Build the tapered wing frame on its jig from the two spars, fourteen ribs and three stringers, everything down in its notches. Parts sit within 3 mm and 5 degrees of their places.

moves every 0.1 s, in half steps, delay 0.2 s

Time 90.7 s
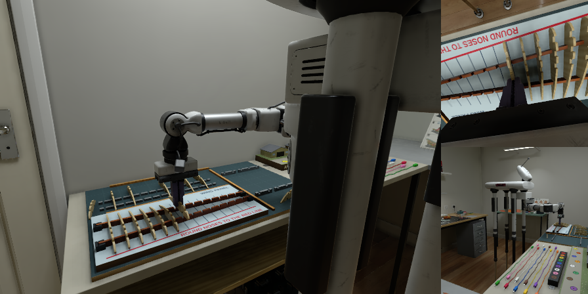C514 R469580405500600500414500448003e554523437

hold
R498502501
R498506501
R500510500
R500510500
R500510500
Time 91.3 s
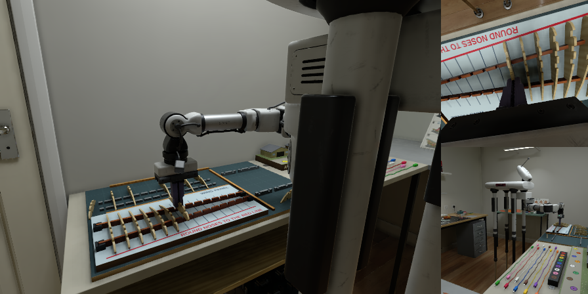C514 R469581406500600500414500448003e554523437

R500512500
R500512500
R500512500
R500514500
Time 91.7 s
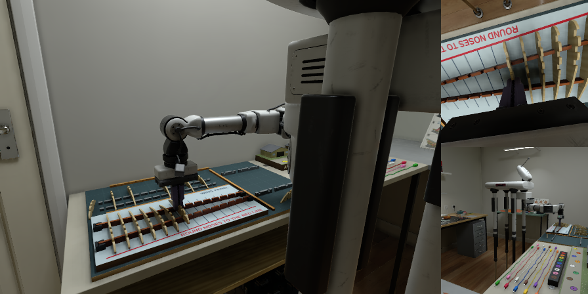C514 R469583406500600500414500448003e554525437

R500516500
R500516500e497516499
R500514500
R500514500
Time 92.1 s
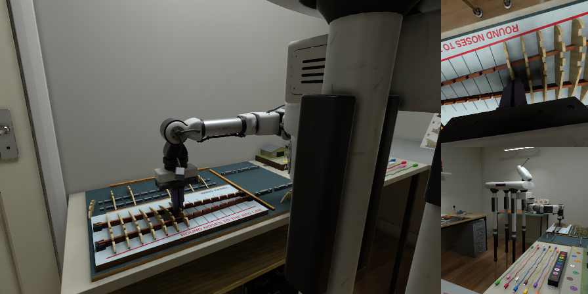C514 R469585406500600500414500449003e554525437

R500520500
R500522500
hold
hold
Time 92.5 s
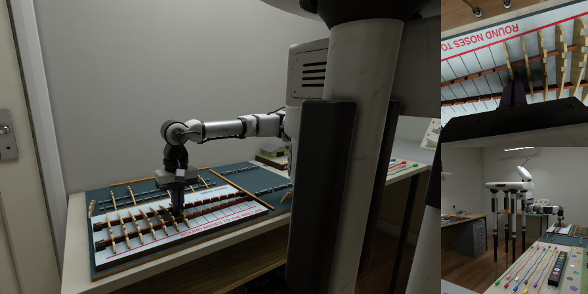C514 R469586406500600500414500449004e554527437

hold
R500510500
R500504500499500498512
hold
hold
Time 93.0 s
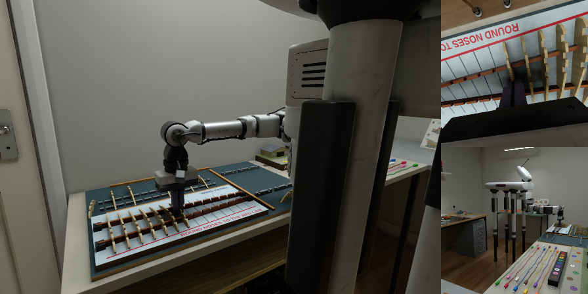C514 R469587406500600500414500449003e554527437

hold
hold
hold
R500498500
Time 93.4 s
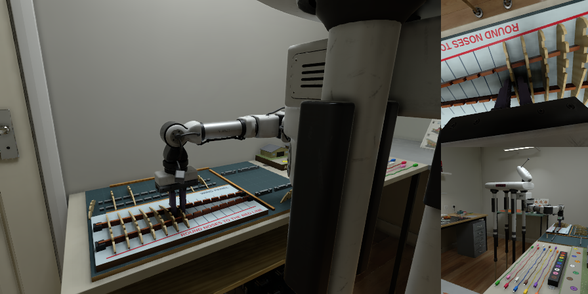C514 R469587406501600500414500448015e554527437

R500490500
R500482500
R501472502
R501468509
R497476528
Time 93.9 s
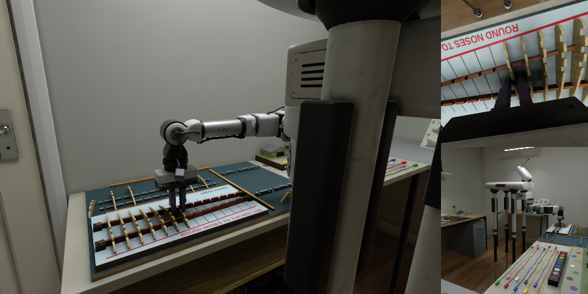C514 R469585406501600499414500448015e554526437

R494486549
R494494578
R493500603
R491502618
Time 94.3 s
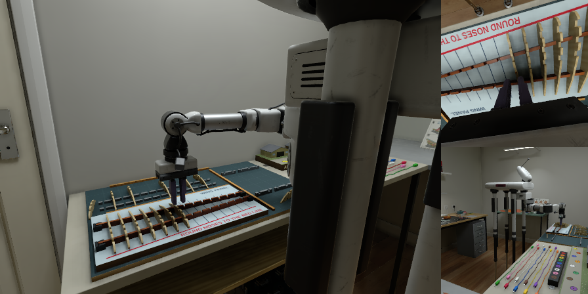C514 R469580411501600499414500448015e555524437

R489500622
R489500625
R489500625
R489500622
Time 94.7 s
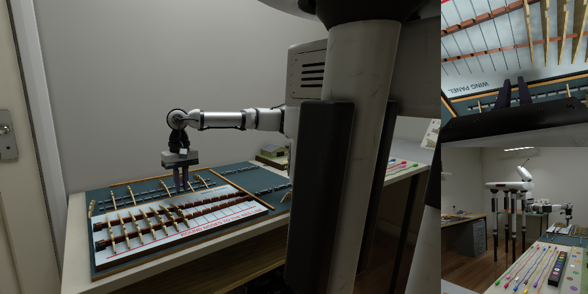C514 R467580435501600499414500449015e557524437

R489502618
R491506599
R493512576
R496512548
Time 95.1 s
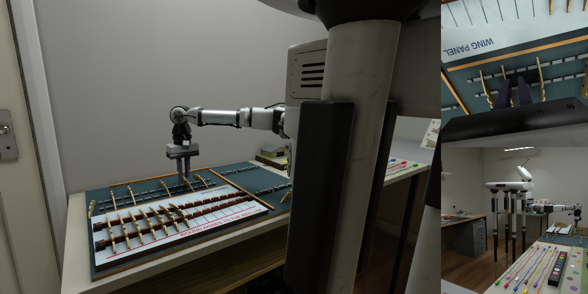C514 R465580461501600498414500449015e551524437

R496510524
R498506508
hold
hold
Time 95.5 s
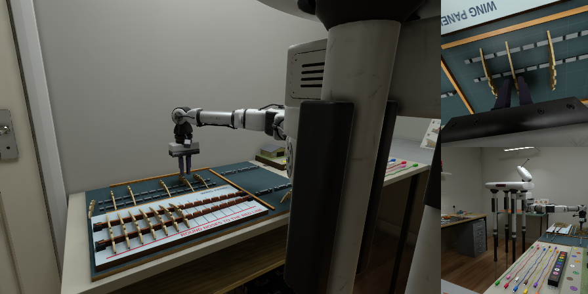C514 R464582473500600499414500448015e547525438

hold
hold
R500508500
R500516500501500502500
R500524500
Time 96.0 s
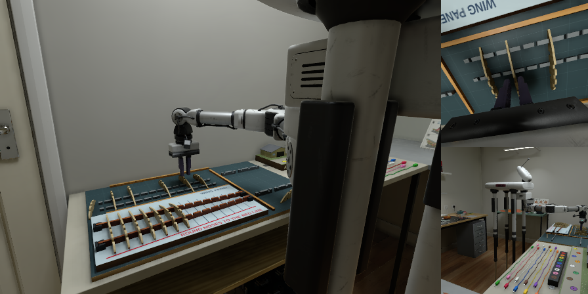C514 R463583473500600499414500448015e547525438

R500530500
R500528500
R500520500
R500510500
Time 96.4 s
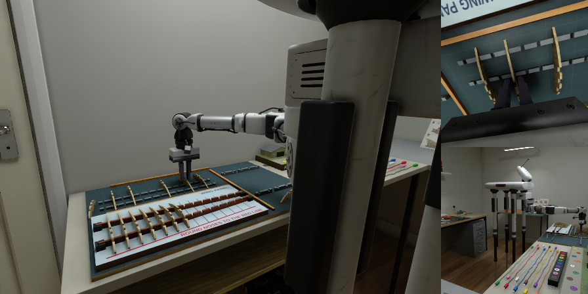C514 R463588473500600499414500449015e547528438

R500504500500500500484
R500500500
hold
hold
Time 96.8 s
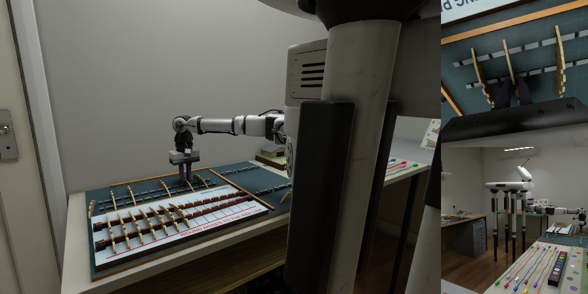C514 R463590473500600500414499449014e547529438

R500498500
R500490500
R500480500
R501466497500496500500
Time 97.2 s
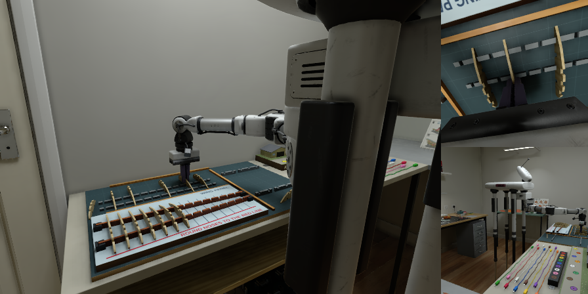C514 R463590473500600499414499449004e547529438

R502454492500488500500e503486501
R505452478500470500500
R507460464500450500500
R509476448499428498500
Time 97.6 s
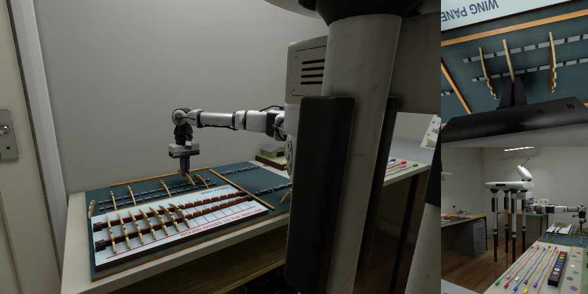C514 R464582472500600500418499443004e548526438

R510488438499412498500
R512496435500406500500
R513498432500404500500
R514500431499402498500
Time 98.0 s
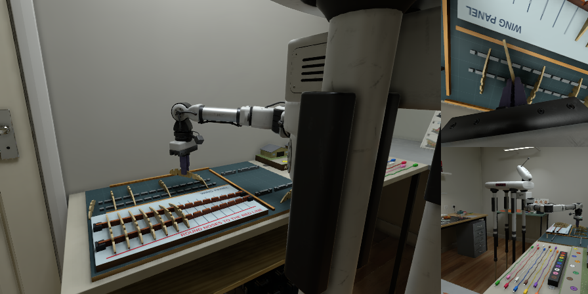C514 R466577460500600500461500408004e553524437

R514500431499402498500
R513500432499402498500e519508497
R513500432499402498500e518516498
R513500432499402498500e513514498
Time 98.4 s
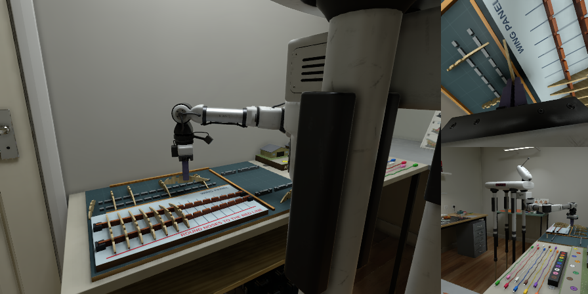C514 R469577445500600501532501405004e558523436

R513500432498402501500e515504497
R514502431497402499500e511504498
R513500432499404498500e504506499
R513500432500404500500
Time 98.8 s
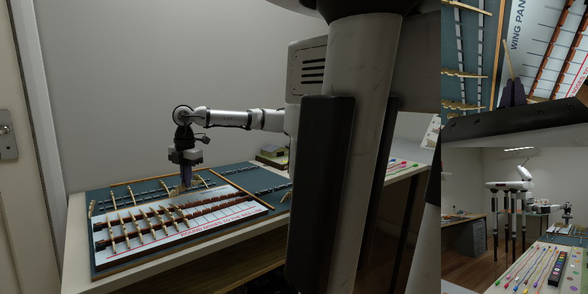C514 R472577431500600501587501451004e562526436

R511500433500404500500
R511500440499414498500
R509502448499428498500
R507508464497450499500
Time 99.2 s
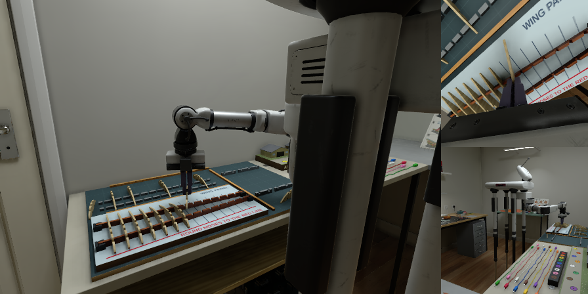C514 R474577416499600501598500520004e563527436

R504514481498470501500
R502516492500486500500
R501512497
R500508500
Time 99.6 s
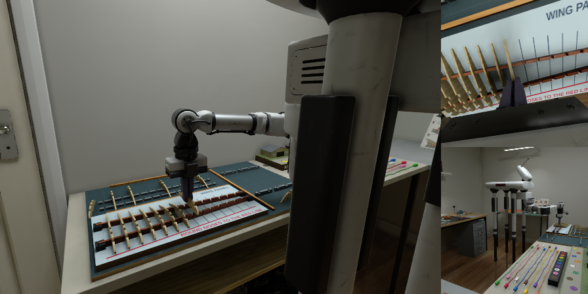C514 R476579410499600500586501551004e563528436

hold
R500500500
hold
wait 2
R500502500
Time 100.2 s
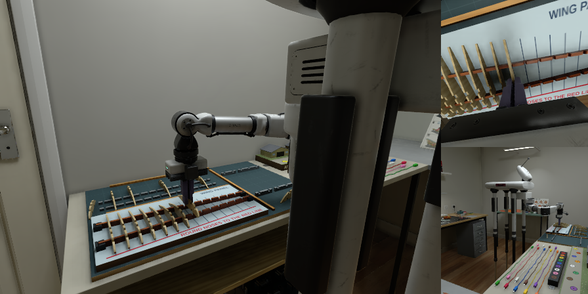C514 R476580409500600500586500551004e562529436

R500506500
R500510500
R500510500
R500510500
R500512500
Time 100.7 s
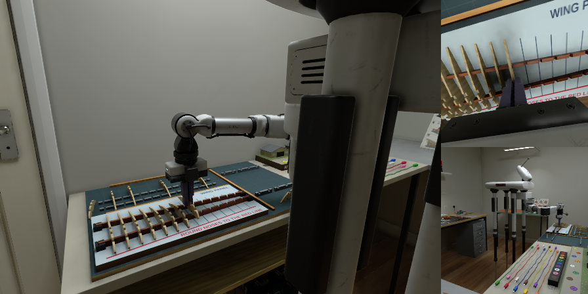C514 R476582409500600500586500551004e562529436

R500512500
R500514500
R500514500
R500514500
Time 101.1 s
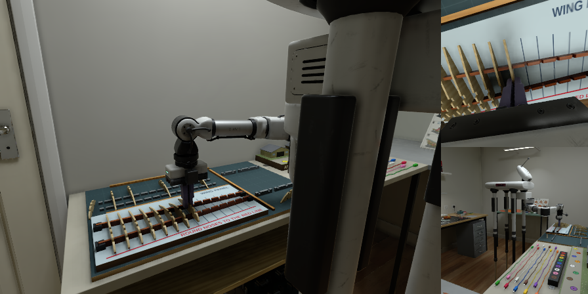C514 R476584409499600501586500551004e563530436

R500514500
R500516500
R500516500
R500518500
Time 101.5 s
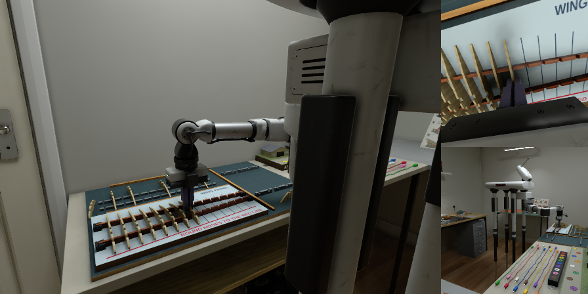C514 R476586409500600500586500551004e563531436

hold
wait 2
R500510500
R500504500499500498512
Re500512500
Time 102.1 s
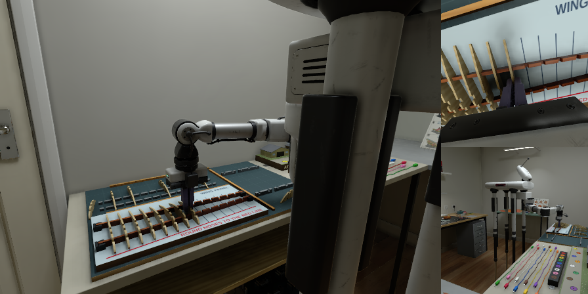C514 R476586409499600500586500551004e563532436

hold
hold
hold
hold
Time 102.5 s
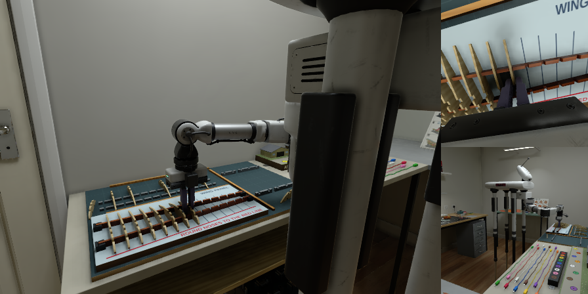C514 R476587409500600500586500551015e562533436

R500498500
R500490500
R500482500
R497474502
R490470507
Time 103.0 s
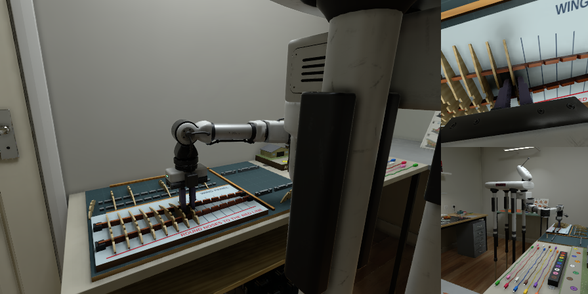C514 R476586409500600500586500551016e562533436

R475478516
R454490528
R430498543
R412500555
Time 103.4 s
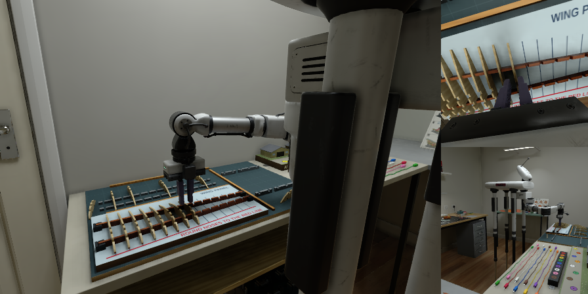C514 R473580411500600500586500551016e560530436

R402500562
R399500564501498502500
R397500565
R397500565
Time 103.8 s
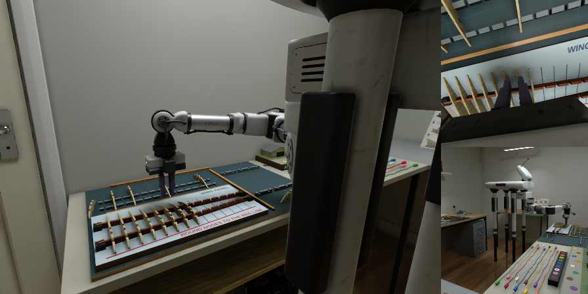C514 R456580422501600499586500551016e545528438

R399500564
R402502562
R417506552
R435512540
